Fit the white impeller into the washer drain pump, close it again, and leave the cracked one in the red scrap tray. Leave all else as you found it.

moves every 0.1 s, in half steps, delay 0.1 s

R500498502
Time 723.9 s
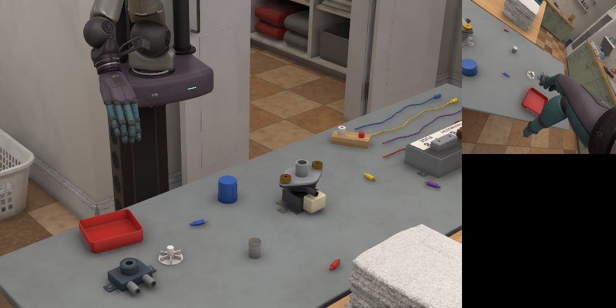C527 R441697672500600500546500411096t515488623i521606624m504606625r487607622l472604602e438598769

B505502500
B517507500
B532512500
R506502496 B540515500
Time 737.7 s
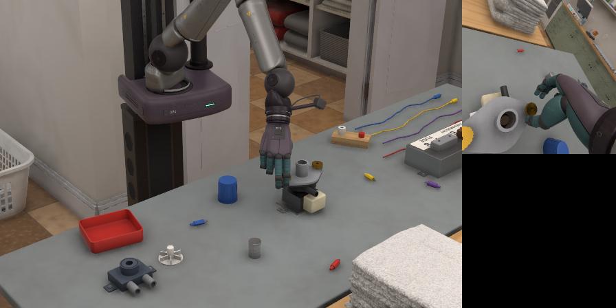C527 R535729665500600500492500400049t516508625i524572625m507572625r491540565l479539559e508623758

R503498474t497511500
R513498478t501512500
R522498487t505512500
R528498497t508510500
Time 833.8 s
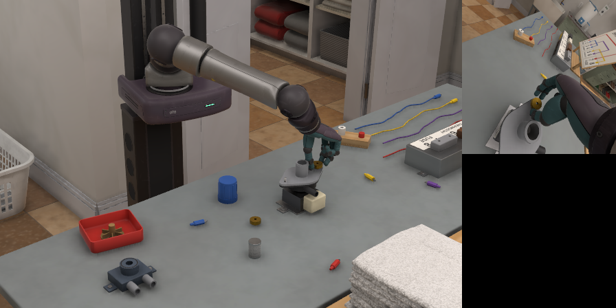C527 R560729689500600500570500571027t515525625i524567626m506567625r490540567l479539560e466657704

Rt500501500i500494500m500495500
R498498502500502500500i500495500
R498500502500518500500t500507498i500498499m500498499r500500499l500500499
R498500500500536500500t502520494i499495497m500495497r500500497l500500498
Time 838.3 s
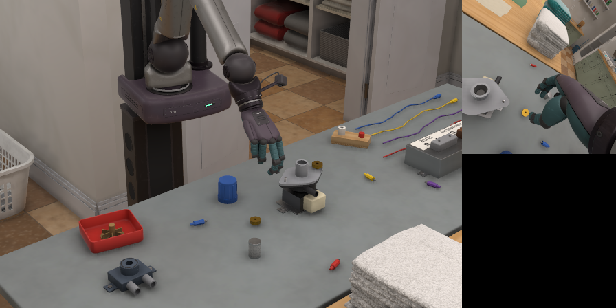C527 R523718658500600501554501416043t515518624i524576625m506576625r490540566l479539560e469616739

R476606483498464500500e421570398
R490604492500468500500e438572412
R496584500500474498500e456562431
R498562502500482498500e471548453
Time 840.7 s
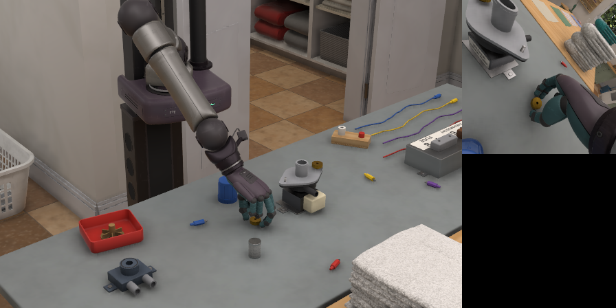C527 R519750654500600500587500450034t515522624i524571625m506571625r490540566l479539560e446641713

Rt500504500i500495500m500495500
Rt500504500i500495500m500495500
Rt500504500i500495500m500495500
Rt500499500i500495500m500498500
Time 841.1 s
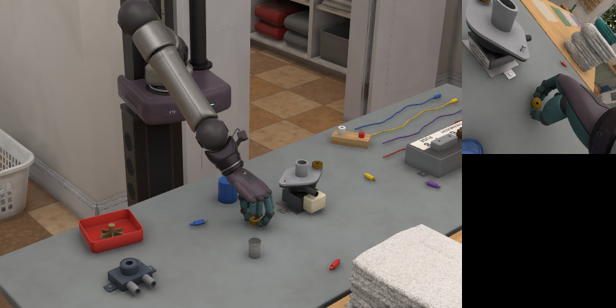C527 R519750654500600500587500450024t515526624i524565625m506565626r490540566l479539560e446641713

Rt500506499i499498500m500498499l500500499
Rt502518495i498494498m499493497r500500497l500500498
R498490502500498500500t503527491i498491496m499489495l501500497
R498472502500494500500t502520494i499492497m499491496r500500497
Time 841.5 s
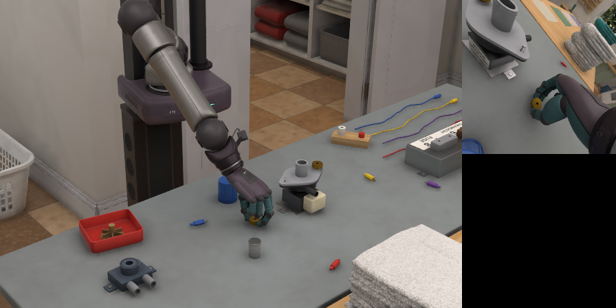C527 R519749654500600500587500451020t515528624i524563625m506564625r490540564l479539558e446641713

R500444502500486500500t502520494i499489497m500489496r500500497l501501497
R504414504500476500500r500500497
R508392510500466500500r500500497l500500498
R516382518500458500500t502521493i498489496r500500497l500500498
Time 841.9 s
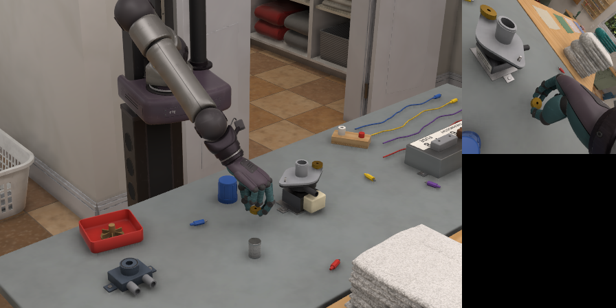C527 R520737655500600500592500461020t515528624i525563626m506564625r490540561l479540555e443637717

R529388527500454500500t502524492i497488496m500487495l500500498
R545408541500452500500t503527491i497487495m499486494r500501497l500501498
R563436556502454500500t503528490i497486495l500501498
R578466568502458500500
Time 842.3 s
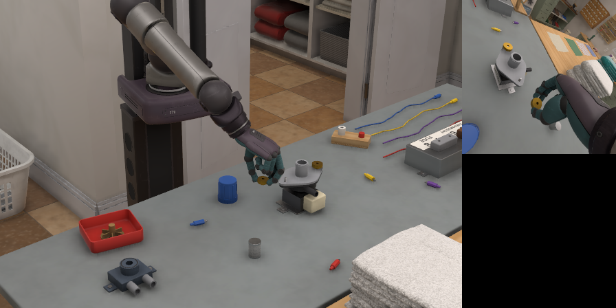C527 R527721661500600499599500488019t514529624i524562625m505563625r490541558l479540552e442634719

R576488566502464500500r500501499l500501499
R561504554500472500500
R539506537500482498500
Rr499501499l500501499
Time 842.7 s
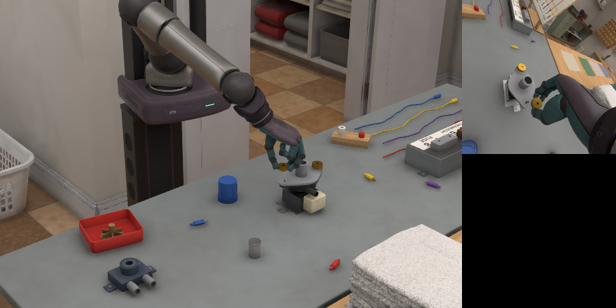C527 R537720670499600500600501505019t514529624i524562625m505563625r490542557l478541551e446635717

hold
hold
hold
R498508502
R498514502
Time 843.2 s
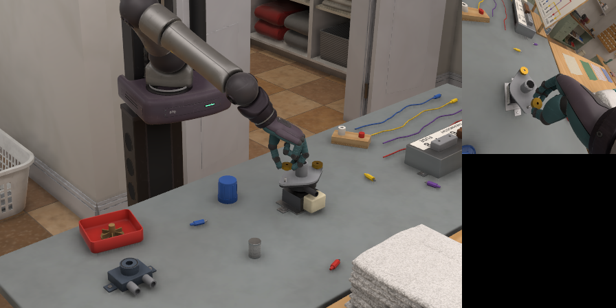C527 R539720671500600500600500507019t514529624i524562625m505563625r490542556l478542551e447636717

R496522502
R496522502500500502500
R496520502
R498514502
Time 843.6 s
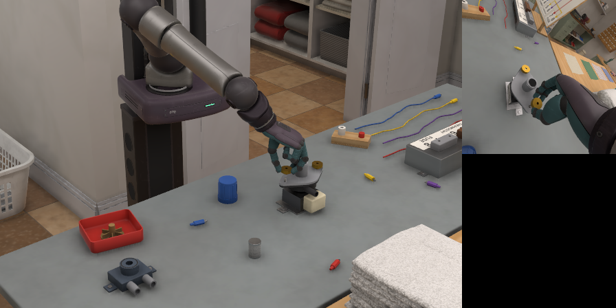C527 R538724671500600500600500507019t514529624i524562625m505563625r490542556l478542551e447637715

R498510502
R498508502
R498508502
R500508502
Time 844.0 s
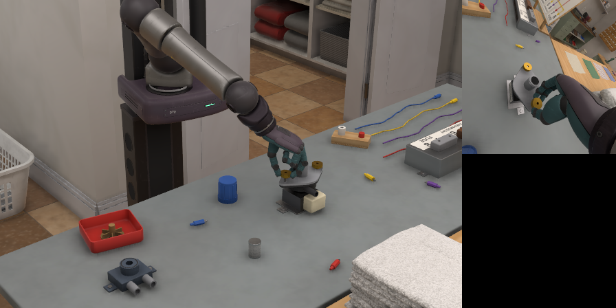C527 R538726671499600500600501507019t514529624i524562625m505563625r490542556l478542551e447638715

hold
hold
hold
R498498502
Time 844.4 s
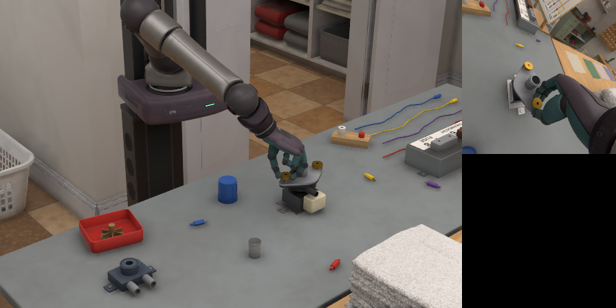C527 R538727671499600500600501507019t514529624i524562625m505563625r490542556l478542551e448639715

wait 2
R498502502500516500500
R498506502500538500500
R500506502500574500500
R500504502500602500500t505527490r500501500
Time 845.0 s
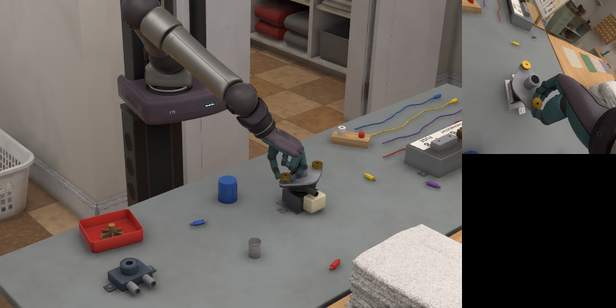C527 R538728671499600500600501495019t513529624i524562625m505563625r490542556l478542551e448637716

R500502502498608500500
R500502502498598500500
R498502502498586500500e630442595
R498500502498576500500t503516496i499493498m501492497
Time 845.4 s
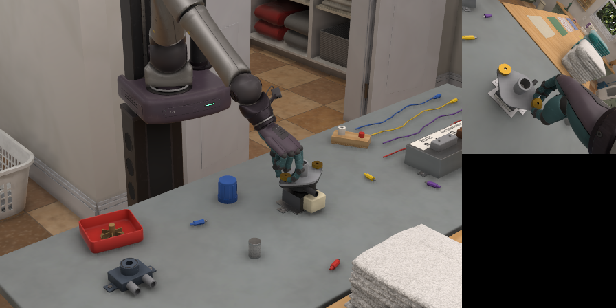C527 R538728671499600500576501435019t513529624i524562625m505563625r490543556l478542551e469619734

R498498502498564500500t500501500i500499500m500499500
R502498496500548500500t500498500i500502500m500502500
R508500484500530500500t501496500i500504500m499503500
R513502476t501493500i500510500m500508500r500499502l500499501
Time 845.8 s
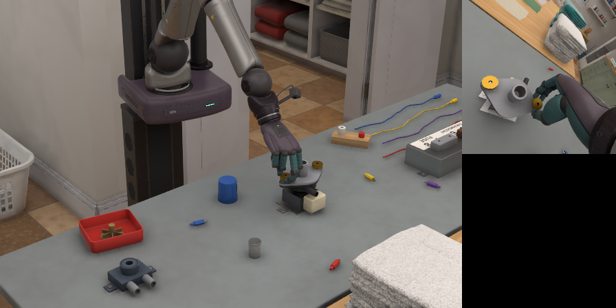C527 R539728671500600500553500415023t512526624i524563625m505565625r490543556l478542551e483616745

R520502481t503495500r500498503l500499503
R524500489m501505500r500497504l501497504
R526500491t505505499r500499506l501498505
R524500485t505509499r500500504l501499502
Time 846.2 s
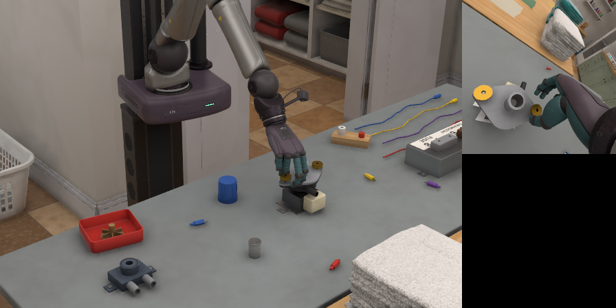C527 R542728668500600501550501413047t513511625i524573625m506572625r490540561l478539555e489618745

R517500476t504512499r500500502l500500502
R505498472t501514499r500500502l500500502
R491498470t498514499r500500502
R479498475t496511499r500500502l501500502
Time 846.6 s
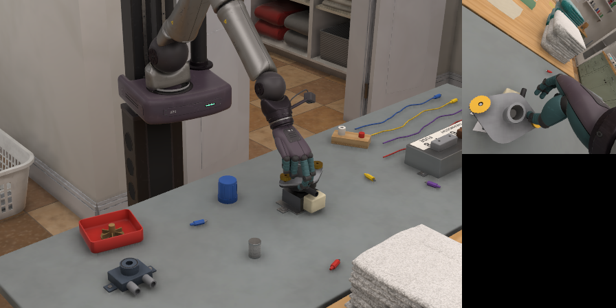C527 R545729664500600501550500413036t522521624i524573625m506572625r490541564l478539558e490620743

R472498483t493507499r500500502l501500502
R468500495t492502500
R468500507t492497500
R472502517t493493501
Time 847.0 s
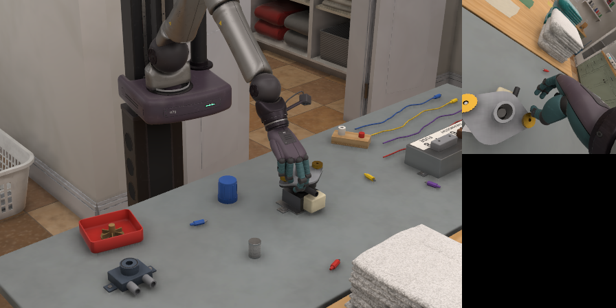C527 R541728662500600500549500413025t516532622i524573625m506572625r490541566l479539559e487620741

R481502527t495490502
R491504530t497487502
R503504532t501485503
R513504530t504485502
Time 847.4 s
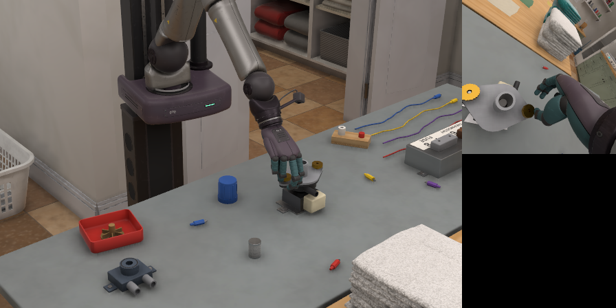C527 R538728665500600500549500413032t506525623i524573625m506572625r490541566l479539559e486618743

R525502521t508488502
R528500511t511494501
R530500497t511501501
R524500487t509506500
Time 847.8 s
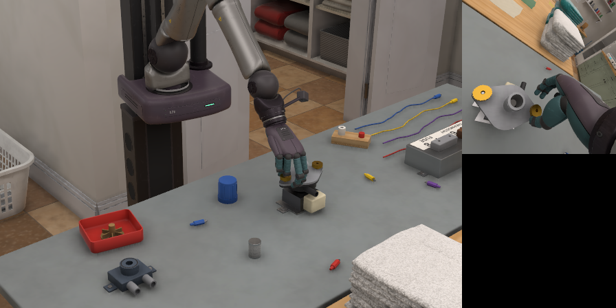C527 R543729668500600500550500413048t515510625i524573625m506572625r490541566l479539559e489618745

R513498478t505509500
R501498474t501510499
R491498474t498509499
R481498476t495509499
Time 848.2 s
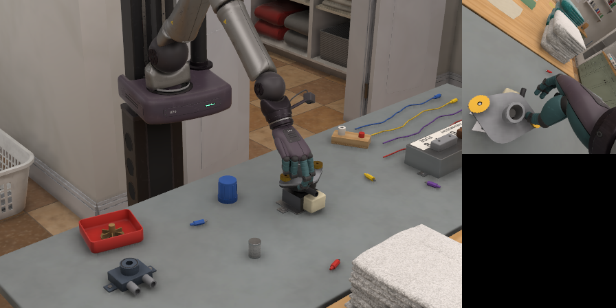C527 R545729664500600500550500413040t524517625i524573625m506572625r490541566l479539559e490620743

R474500485t492507499
R466500493t490504500
R466502507t488499500
R468502517t489494501
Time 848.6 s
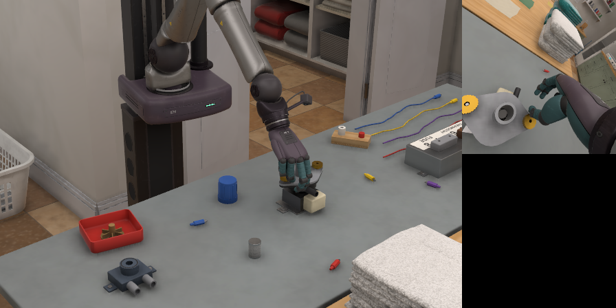C527 R542728662500600500549500413027t520530623i524573625m506572625r490541566l479539559e489620741

R479504527t491490501
R489504532t495487502
R501504532t499485502
R513502530t503486502
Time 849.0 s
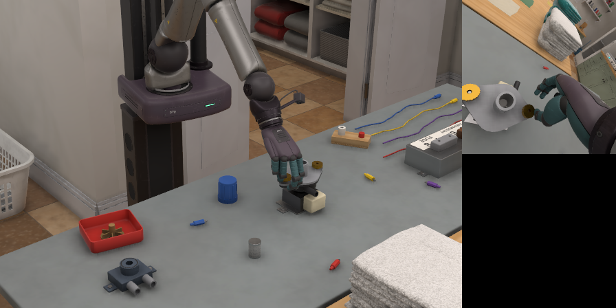C527 R539728665500600500550500413034t506524623i524573625m506572625r490541566l479539559e486618743

R523502521t507490502
R526500509t510496501
R528500499t511501501
R524500487t510506500
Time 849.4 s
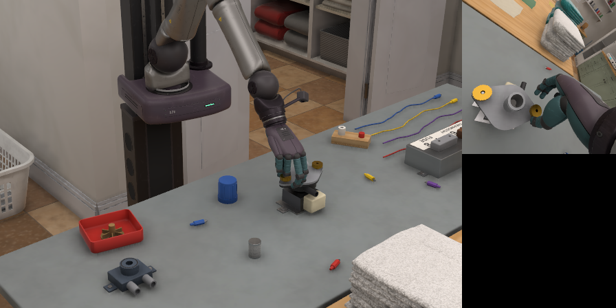C527 R542729668500600500550500413048t510510625i524573625m506572625r490541566l479539559e489618745

R515500478t508510500
R505500474t504513499
R493498472t500514499
R481498476t496513499
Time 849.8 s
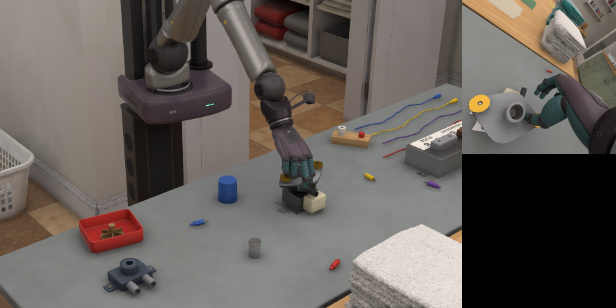C527 R545729665500600500550501413043t523514625i524573625m506572625r490541566l479539559e491620743

R472498483t493510499
R466500495t491506500
R466500507t490500500
R470502519t491495501
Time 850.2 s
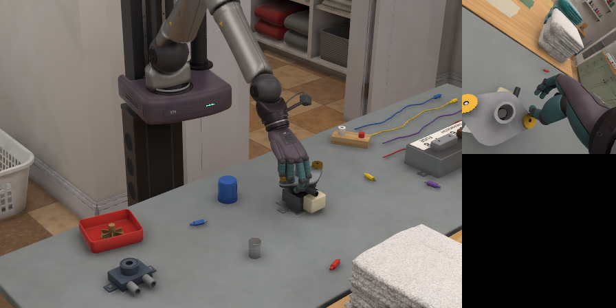C527 R542729662500600500549500413026t519531623i524573625m506572625r490541566l479539559e489620741

R479502527t493491501
R491504532t496487502
R501504532t499484502
R505502534t503484502
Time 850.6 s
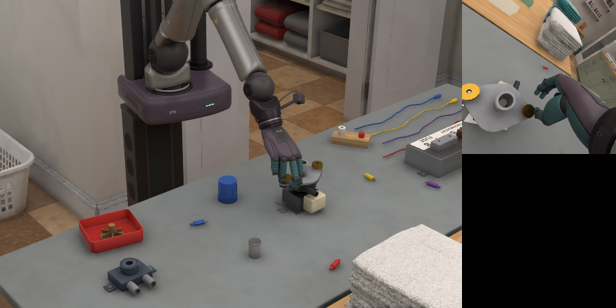C527 R538728664500600500550500413028t508530622i524573625m506572625r490541566l479539559e486618743

R501500538t507487502
R495498536t510493502
Rt507500501
Rt503505500
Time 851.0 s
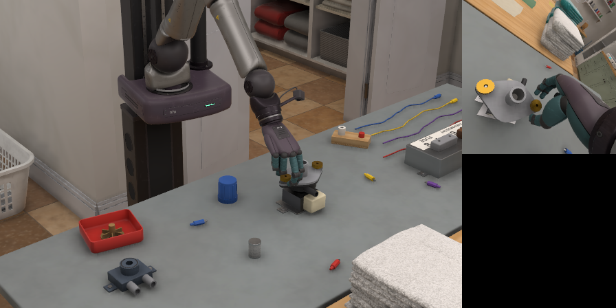C527 R539729670500600500550500413044t514514625i524573625m506572625r490541566l479539559e487617746

Rt500507499
R496500502
hold
R498498500
R504500490
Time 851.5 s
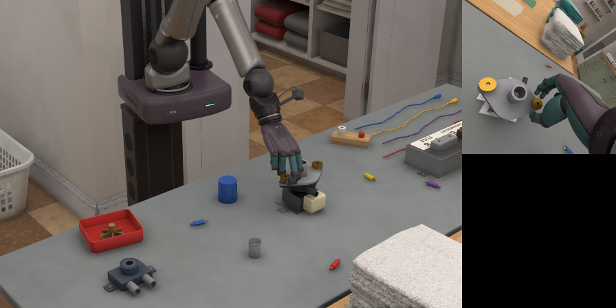C527 R538729671500600500550500413037t515521624i524573625m506572625r490541566l479539559e487616747

R509502478
R517502480
R522500489
R526498491t500505500
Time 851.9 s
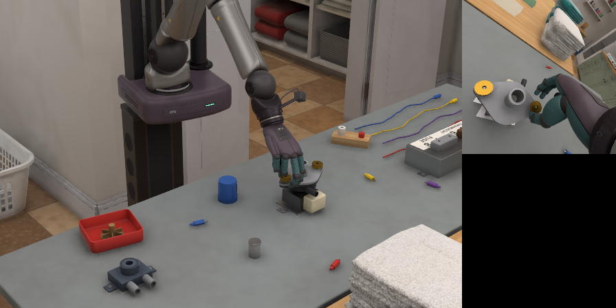C527 R540729668500600500550501413043t514515624i524573625m506572625r490541566l479539559e489618745

R526500487t502509500
R519498479t502512500
R509498472t501515499
R497498470t498516499
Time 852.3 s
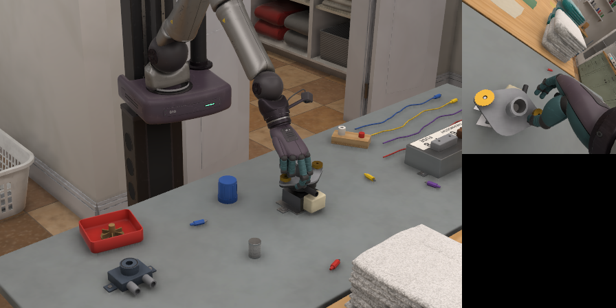C527 R544729667500600501550501413045t517512625i524573625m506572625r490541566l479539559e491619744

R485498470t495513498
R475498479t493509498
R470498489t492504499
R470500503t495498500
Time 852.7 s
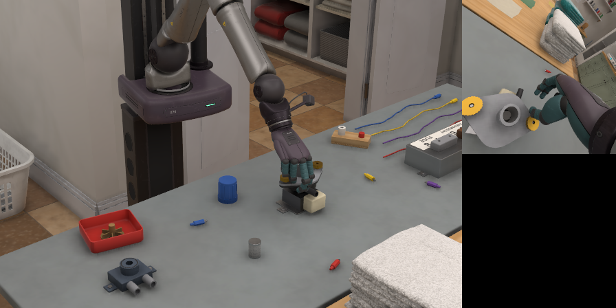C527 R544729662500600500550500413028t517530623i524573625m506572625r490541566l479539559e490621741

R472500513t497495501
R479500523t498492501
R487500528t500490501
R497500532t502487502
